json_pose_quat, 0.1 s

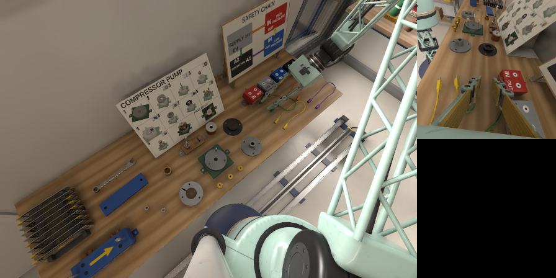R 658 184 50, -52 45 -72, 58 81 9, 34. Base. Camera 34 235 840, 37 17 -92, 41 -91 0
{"arm": {"position": [0.658, 0.184, 0.050], "rotation": [0.339, -0.266, -0.889, -0.152], "gripper": 0.034}, "base": [0.000, 0.000, 0.000]}

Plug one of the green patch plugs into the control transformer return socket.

{"arm": {"position": [0.660, 0.184, 0.053], "rotation": [0.398, -0.266, -0.867, -0.136]}}
